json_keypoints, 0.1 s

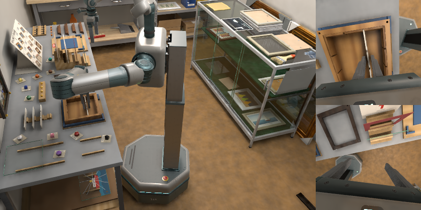R 482 -361 254, 0 0 -100, 0 -100 0, 128. L 439 172 36, 0 0 -100, -94 -35 0, 20. Base. Camera -65 1553 1190, 3 -78 -63, -100 -5 2
{"right": {"points": [482.1, -361.7, 374.3, 481.8, -287.4, 254.5, 481.9, -435.4, 254.1]}, "left": {"points": [439.0, 171.6, 156.0, 420.8, 164.6, 36.0, 458.1, 178.4, 36.1]}, "base": [0.0, 0.0, 0.000]}

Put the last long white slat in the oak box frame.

{"right": {"points": [482.1, -361.6, 374.2, 481.8, -287.4, 254.4, 482.0, -435.4, 254.1]}, "left": {"points": [439.0, 172.4, 162.3, 420.7, 165.2, 42.3, 458.1, 179.0, 42.4]}, "base": [0.1, -0.1, 0.000]}
